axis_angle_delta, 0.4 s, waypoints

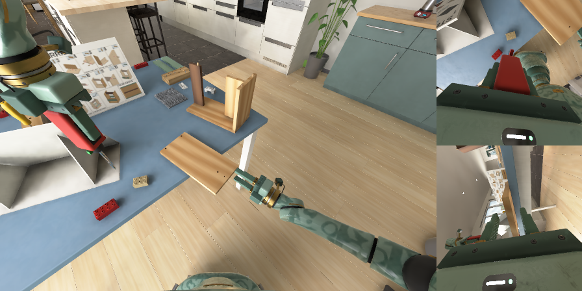R 466 -75 7, 61 79 1, 0 1 -100, 45. L 401 283 307, 1 2 -100, -24 -97 -2, 42. Base. Head 0 50. Camera 159 0 549, 64 0 -77, 0 -100 0

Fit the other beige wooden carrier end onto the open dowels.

right position: 3.3 4.0 0.0; rotation: -0.28 -0.49 -0.82 0.3
left position: 0.0 0.0 0.1; gripper: 3.2
base: 0.0 0.0 0.0
